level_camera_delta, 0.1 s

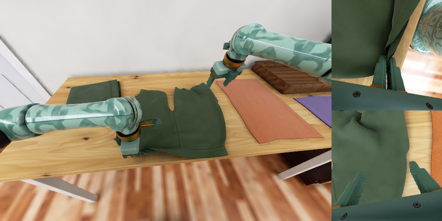R 235 308 464, -4 96 29, 97 -3 24, 80. L -105 424 199, 1 100 -1, 9 -1 -100, 4. Base. Head -6 46. Camera 1235, 0 72 70, 100 0 0

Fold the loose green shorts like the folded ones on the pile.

R496517509504515505500 L500500502483500499496 B500500500
